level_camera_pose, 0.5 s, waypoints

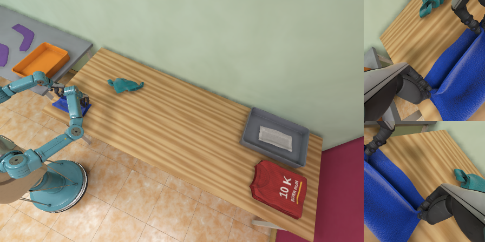R -649 1257 720, -11 92 -37, 25 39 89, 0, tips 13 38 124, 21 47 124, 4 50 125. L -843 1256 800, -19 92 -34, -46 -39 -80, 0, tips 12 -37 124, 21 -49 125, 5 -51 126. Base. Camera 1296, 7 90 44, 100 -8 0
R338814430489592463525539589000t500500500i500500500m500500500 L289814450481592466454461420000t500500500i500500500m500500500 B500500500

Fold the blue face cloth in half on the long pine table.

R340816433489593464526538589000t506529487i497482490m501491494 L290816453481592467454462420000t507472488i497519491m500510494
